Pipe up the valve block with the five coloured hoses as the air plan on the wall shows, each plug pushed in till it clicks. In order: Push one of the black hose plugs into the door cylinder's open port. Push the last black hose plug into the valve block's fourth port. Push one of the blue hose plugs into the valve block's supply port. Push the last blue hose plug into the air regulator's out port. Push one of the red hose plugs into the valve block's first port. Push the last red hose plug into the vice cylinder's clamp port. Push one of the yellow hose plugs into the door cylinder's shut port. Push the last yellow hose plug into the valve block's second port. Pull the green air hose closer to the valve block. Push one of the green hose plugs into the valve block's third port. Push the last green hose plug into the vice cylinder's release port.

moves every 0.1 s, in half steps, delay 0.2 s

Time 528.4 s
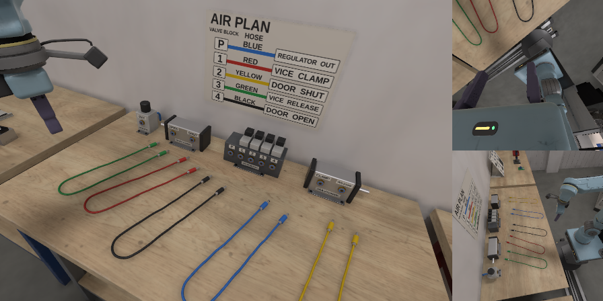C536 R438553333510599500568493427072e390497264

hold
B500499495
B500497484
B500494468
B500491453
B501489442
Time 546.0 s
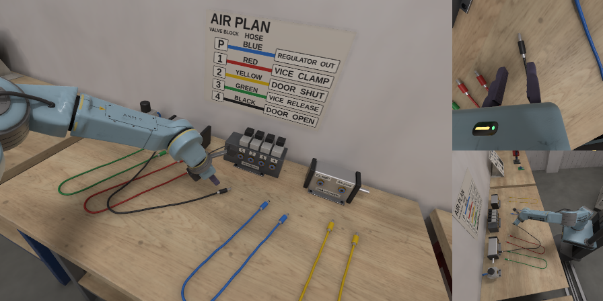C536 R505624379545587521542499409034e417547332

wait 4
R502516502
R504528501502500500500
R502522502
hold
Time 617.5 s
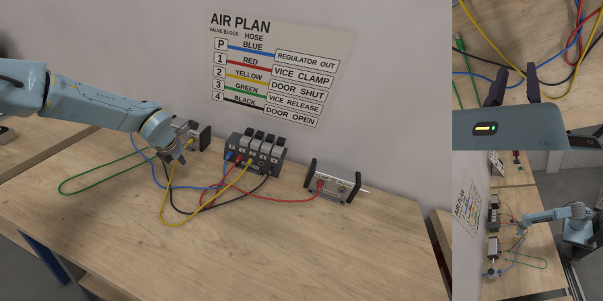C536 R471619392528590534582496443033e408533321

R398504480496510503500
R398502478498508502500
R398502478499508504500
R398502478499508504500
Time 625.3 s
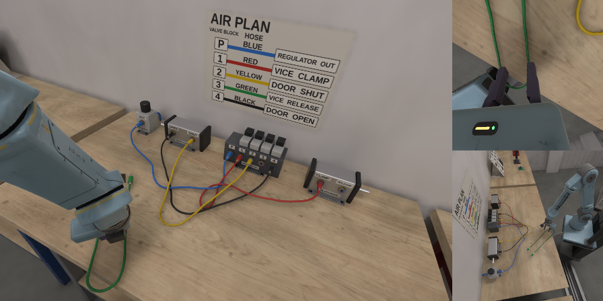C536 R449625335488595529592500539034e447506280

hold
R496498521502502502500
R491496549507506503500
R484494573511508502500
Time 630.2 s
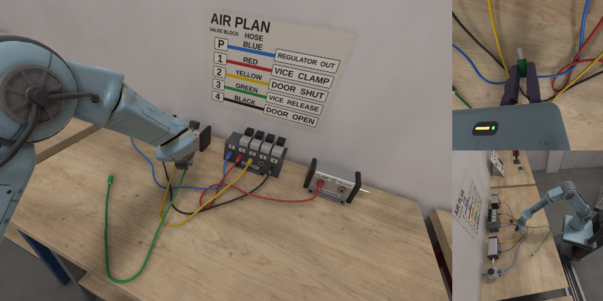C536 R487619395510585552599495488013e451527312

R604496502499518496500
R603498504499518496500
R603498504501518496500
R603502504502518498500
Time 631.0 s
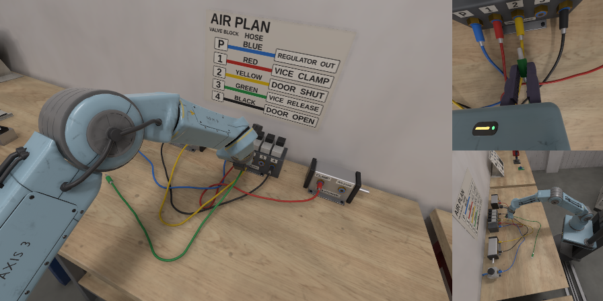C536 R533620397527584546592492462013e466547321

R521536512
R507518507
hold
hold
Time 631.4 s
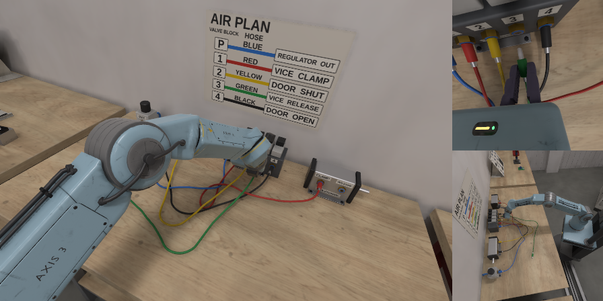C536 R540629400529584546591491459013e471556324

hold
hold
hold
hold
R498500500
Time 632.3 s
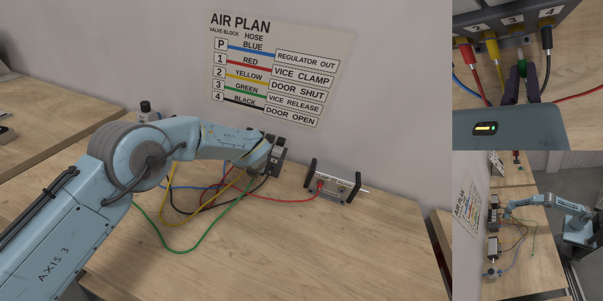C536 R540629400529584546591491459013e471556324

R510502520496502501500
R508502521496502501500
R507500513
R507500513
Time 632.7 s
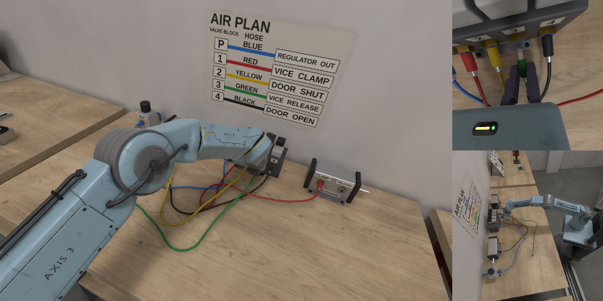C536 R541630403529585544590491458013e471561326

R507502513
R507498515
R508500521
R508500521
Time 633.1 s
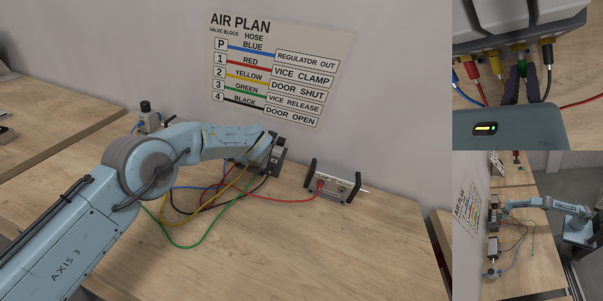C536 R543629406529585544590491458013e473565327

R506500521
R506500519
hold
R502500508
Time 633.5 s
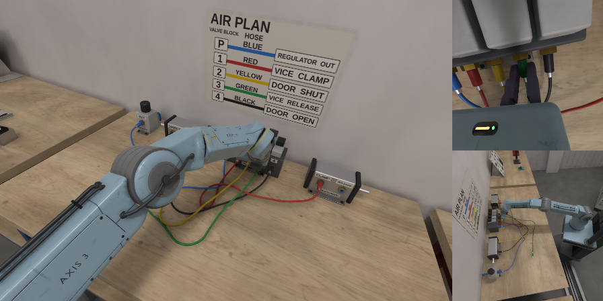C536 R544629408528586543591491459013e475570328

R499500504
R496500501
R495500497
R495500495
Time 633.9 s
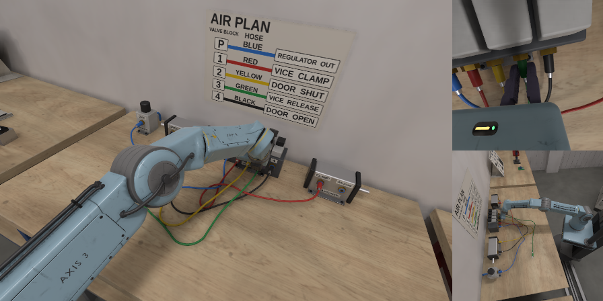C536 R544629408529585544590491458013e474569328

hold
hold
R497500495498498502514
R497500495498498502509
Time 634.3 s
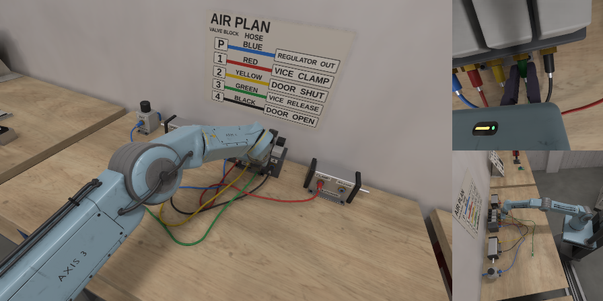C536 R544629408530585544590491458013e474568328

hold
R499496494
R493480487
R487458478
R468442472502494500500e477416476
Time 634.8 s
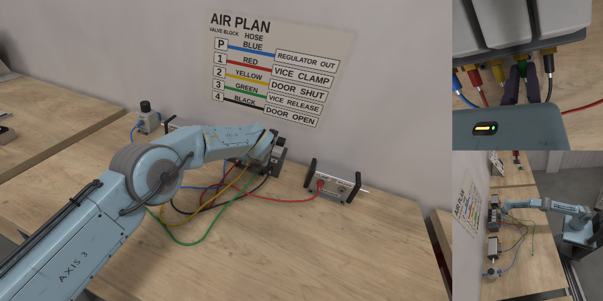C536 R544629408529585544590491458014e474566327

R451448469502488502512
R428466476503478504500
R410490487505470505500
R404502491507466507500
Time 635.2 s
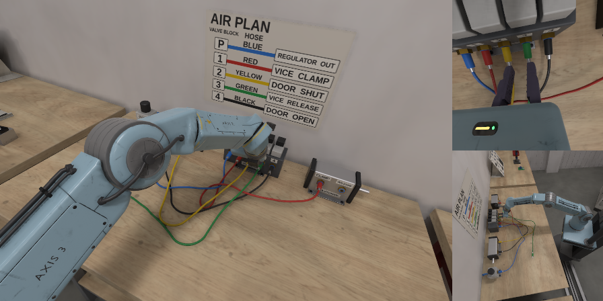C536 R535618401525584547593492464030e468548321

R404502491507466507500
R400502491507464507500
R400502491507464507500
R402500491507466507500
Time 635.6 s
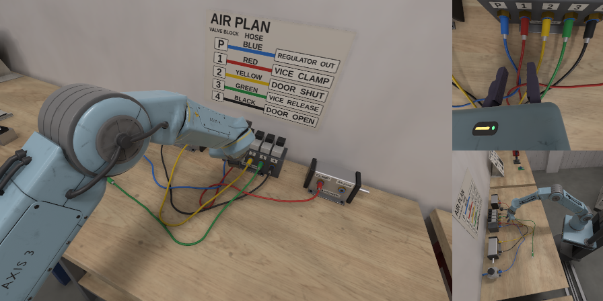C536 R514618399509582556599497489034e466536313

R400502491507466507500
R400502489507464507500
R402502489507464507500e521488471
R404502491507466505500
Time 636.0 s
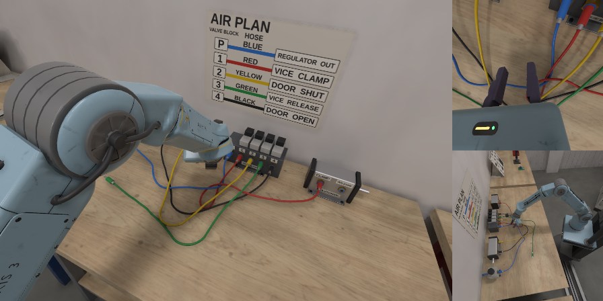C536 R492618397490579561599501515034e468530306

R402502489507464507500
R400500489507464507500
R404500489507466507500
R402502487507466507500
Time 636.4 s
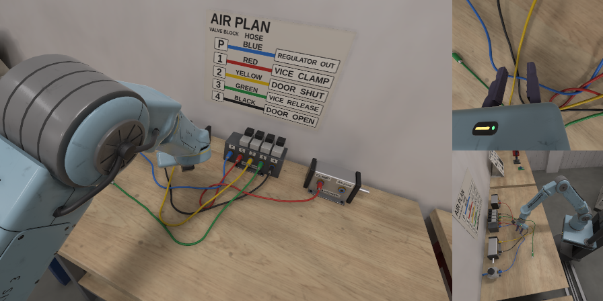C536 R470618395471574560591503541034e471529302

R402502487507464507500
R400506487507464505500
R402512487507466505500
R406524488507468505500
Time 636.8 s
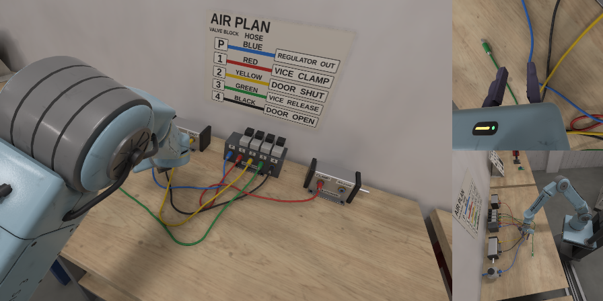C536 R449618392453569554577503563034e472530303

R416534488507472505500
R437532490505480505500
R460524492503486504500
R479514496
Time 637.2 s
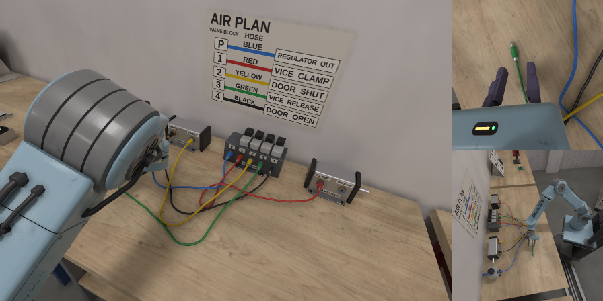C536 R429624389439565546561501579034e474536308

hold
R500500500
hold
hold
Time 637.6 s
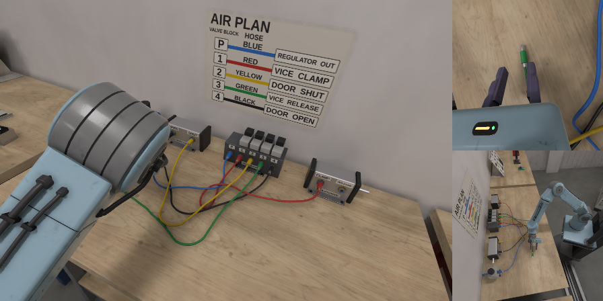C536 R425626388437564544558501582034e474538309

R496516501500500500493
R492532502502500498500
R489540504
R487538507
R485536509
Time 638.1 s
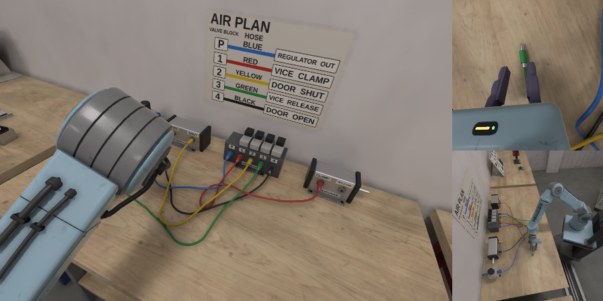C536 R424631389437564544558500582027e476542311

R484528509
R484520509
R485518509
R491510504
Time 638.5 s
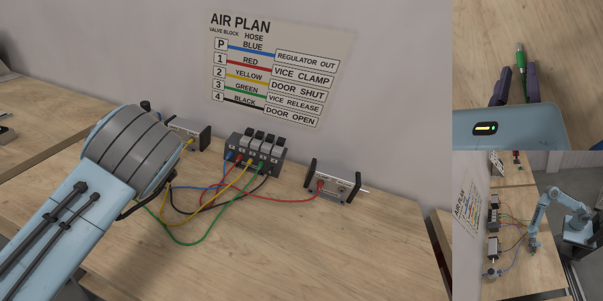C536 R421638391437564544558500582027e476548316

hold
R496502499500500500473
hold
hold
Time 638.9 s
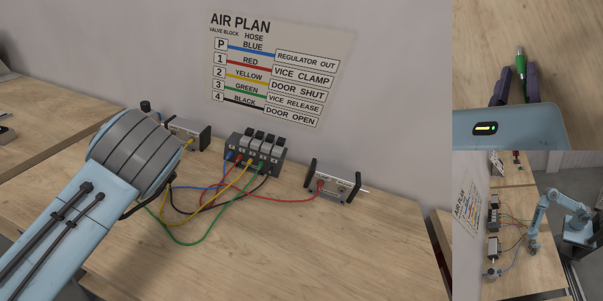C536 R420639391437564544558500582027e476549316

R498502502502500500500
hold
R500502502
R504490501500502498500
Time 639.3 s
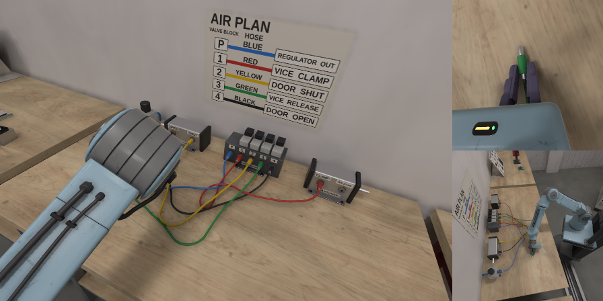C536 R419639391437564544557500582013e477549316

R513470502501506496500e498472482
R524444499503512493500
R540422498504518489500
R558424497504520487500
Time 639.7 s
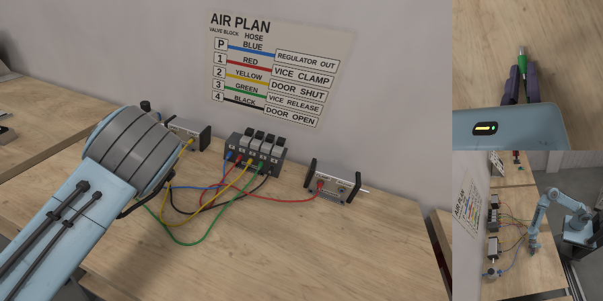C536 R421635391440565546560498580012e476544313

R580444492503522485500
R598466493503524485500
R606484489504524487500
R610496488504522487500
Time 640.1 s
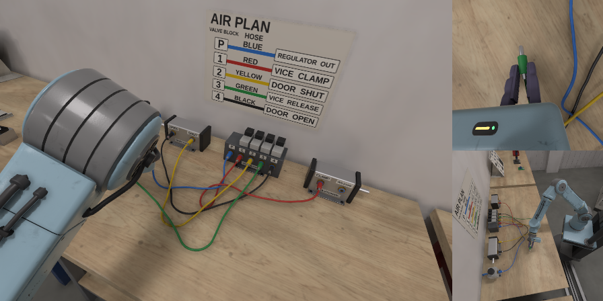C536 R436621390455569556571489570012e473530301

R612500488505522485500
R608498489505522485500
R610498488504522487500
R608498489504520487500
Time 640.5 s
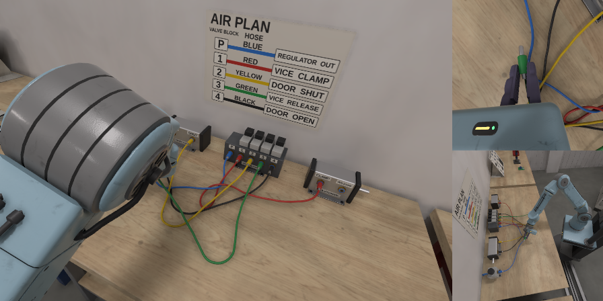C536 R460620388473571565580479556012e481529293

R610498488503522485500
R611498486504522487500
R609498486504522487500
R609498486504522487500
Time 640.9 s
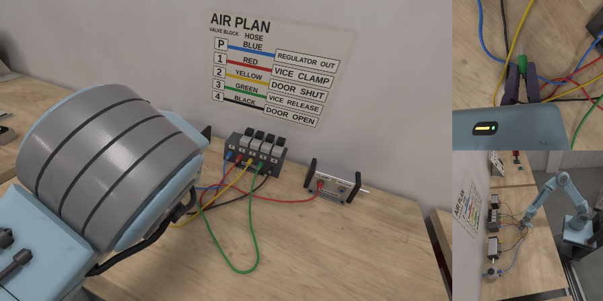C536 R484619385491571570586470542012e487530286

R609498486503522485500
R611496486503522485500
R607498487504522487500
R609498486506522487500
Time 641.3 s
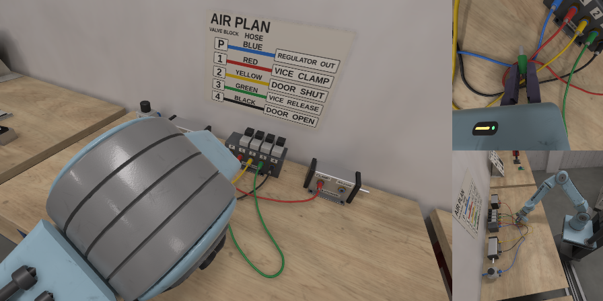C536 R508619382510569572588460527012e493534282

R609496486505520485500
R611496484503522485500
R607496485504522487500
R609496484504522487500
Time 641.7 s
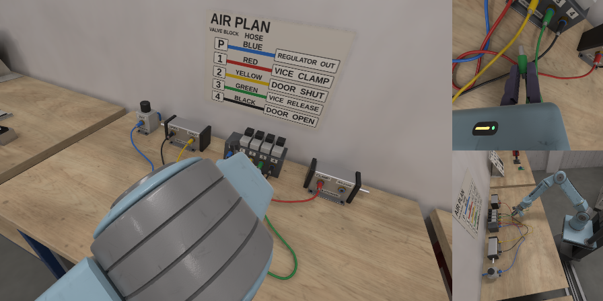C536 R532618379528565571586450511012e500539278

R609496484503522485500
R607496485503522485500
R607496485506520487500
R609496484505520485500
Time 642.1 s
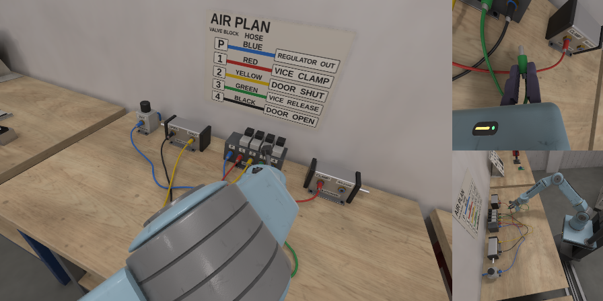C536 R556617376546559566581442496012e504545279

R607496485503522485500
R607498487504522487500
R606502487504520487500
R596516491504518487500
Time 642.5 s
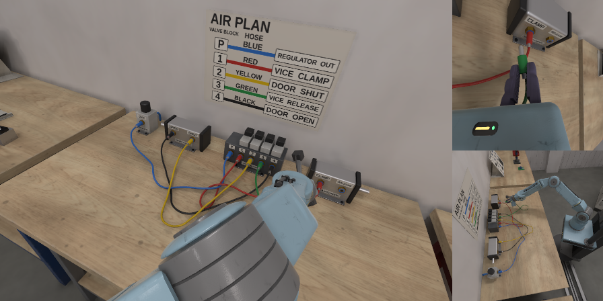C536 R580617372562552559573434481012e508555283

R578536503502514491500e514580538
R555546511501508496500e509580537
R531544514
R513528512
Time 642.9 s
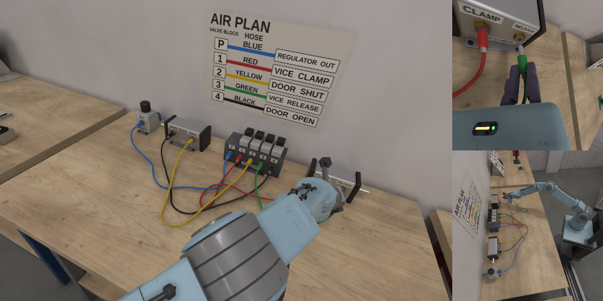C536 R600622371572546551565430471013e510571291

R505514505
R500504502
hold
hold
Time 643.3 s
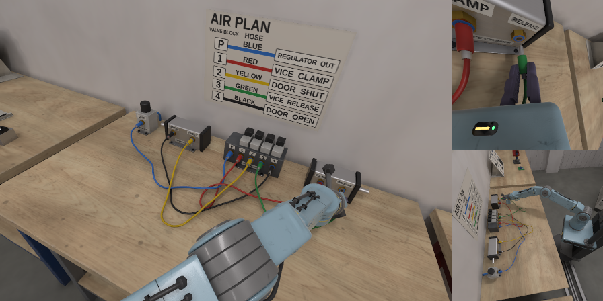C536 R603627373573545551565429471013e510576293

hold
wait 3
Re494496509
Re489494516
Re489494516
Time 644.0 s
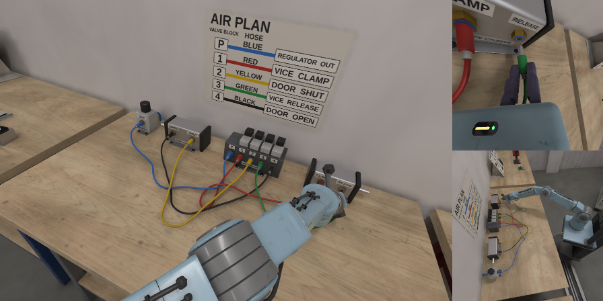C536 R603627373573546551565429471013e510575294

Re491496514
Re491496514
Re492498512
Re492498512
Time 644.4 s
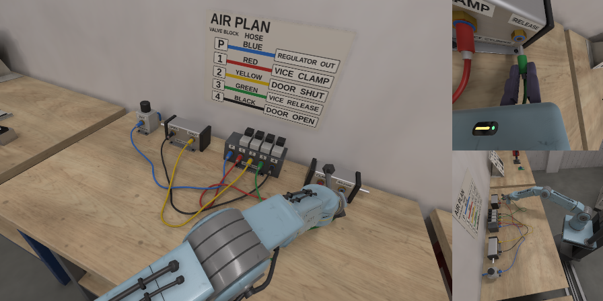C536 R603627373573546551565429471013e508574298

R507504503
R508504511
R507504517
R505498517500500498500
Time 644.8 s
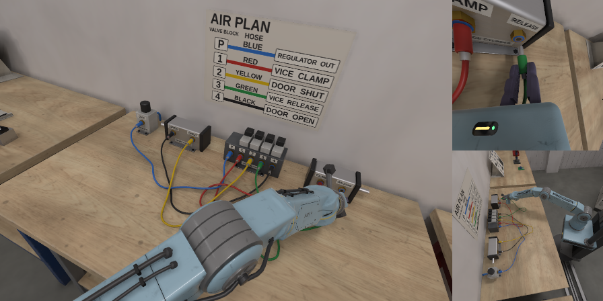C536 R604628374573546551565430471013e505576302

R505498515
R507498513
R507498515
R506498519
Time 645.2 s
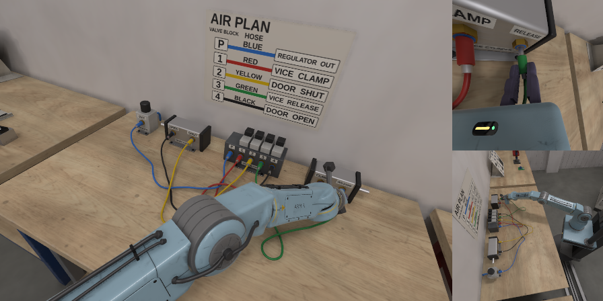C536 R605628376573546551565429471013e501582309

R508498521
R507498523
R507498523
R504500522
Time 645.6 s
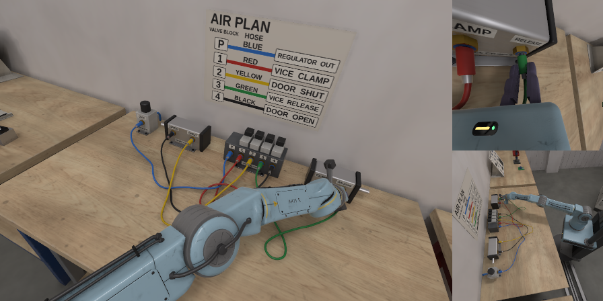C536 R606628379572547551565430472013e501591311

R504498522
hold
R503494514
R499496506
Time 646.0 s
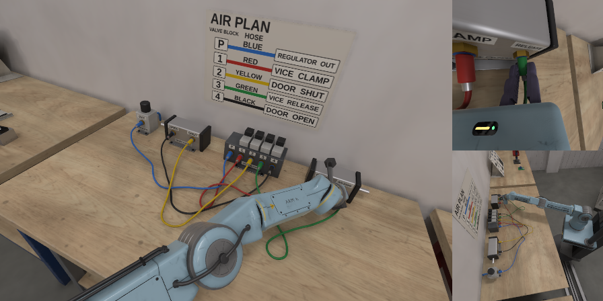C536 R607628380572548550566430473013e503597309

R496496501
R493498497
R493498497
hold
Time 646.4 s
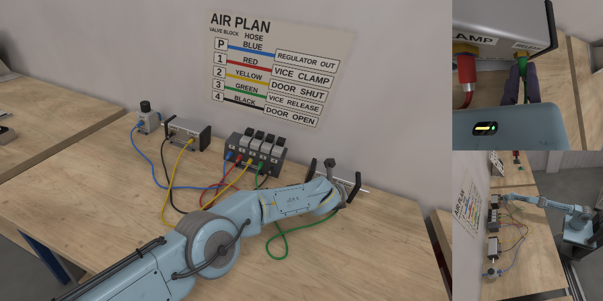C536 R607628380573546551564429471013e500591311

hold
R496498501500498500514
R498496500500498500509
hold
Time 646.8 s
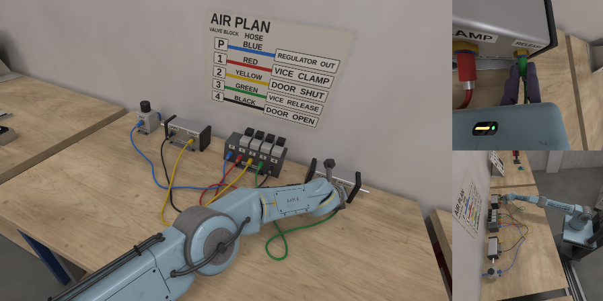C536 R606628379573546551564429471013e500590312

R502498498
R496486489
R486476482
R476472480e493414485
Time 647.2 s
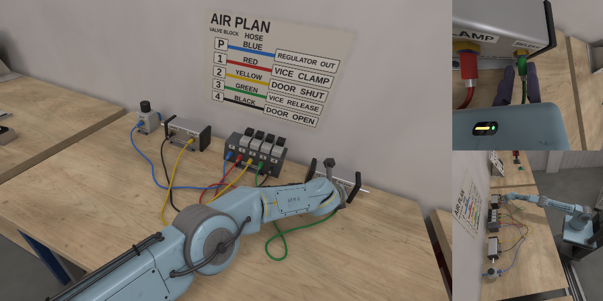C536 R605626378573546551565429471022e500586311

R473474479501502504500e495418476
R473474477499502506500e500424467
R473476475497500507500
R471478477499500506540e482442489
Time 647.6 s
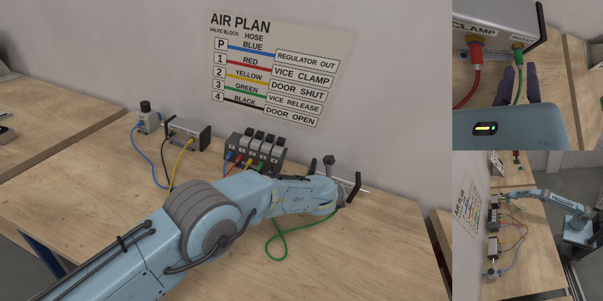C536 R600620374572547551566431470022e499568306

R474480483499500506540e468458513
R476480482500502510540e460466524
R478480482500504512540
R482492483498504513531
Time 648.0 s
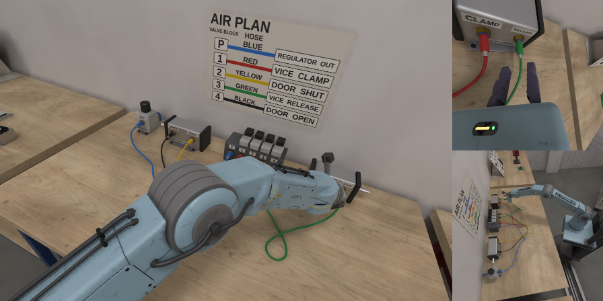C536 R594615370570551551569434470041e494558307

R483488487498502513500
R481490487498502513500
R473482479497504517500
R457470468497506527500
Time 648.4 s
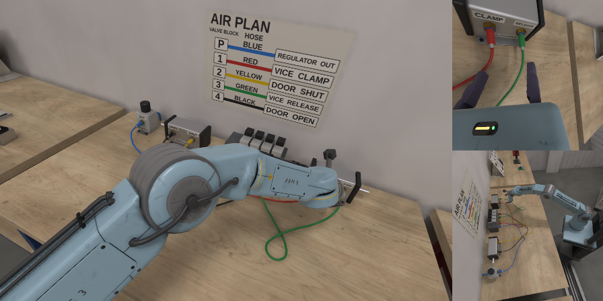C536 R590613367565558549575441470072e489554309

R445462460497506535500
R447464458497508535500
R454470464498508531500
R464478474498504523500
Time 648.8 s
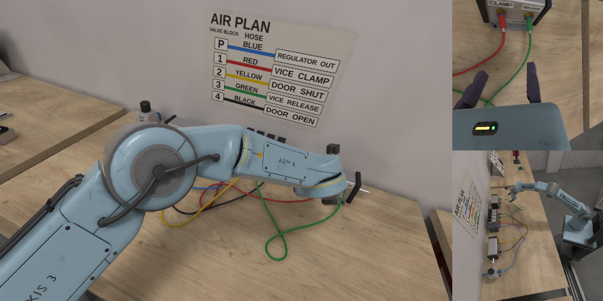C536 R580606359552573545585459467072e481544309

R481488485499502515500
R493496495
hold
hold
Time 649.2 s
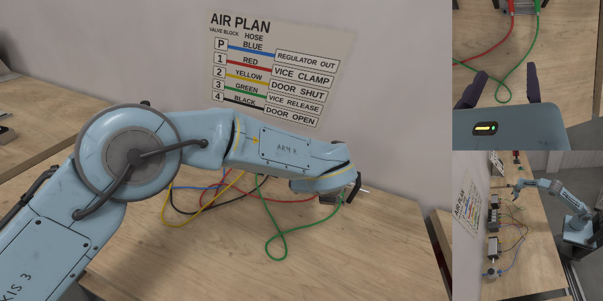C536 R575603355544579543588469465072e478540307

R500500500
hold
hold
hold
